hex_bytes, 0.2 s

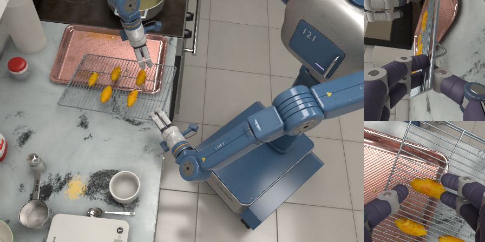R -47 948 753, 24 97 -10, 24 -16 -96, 37, tips 0 -27 145, 12 27 147, -12 26 146. L -2 986 560, -51 21 84, 24 97 -10, 0, tips 0 6 144, 12 -3 144, -12 -4 145. Camera 1981, 7 87 48, 100 -8 0

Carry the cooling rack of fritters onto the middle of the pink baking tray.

85490C8208BF7A669BB3C800800800800800800800800800800800800800800800FFF800800800800800800800800800
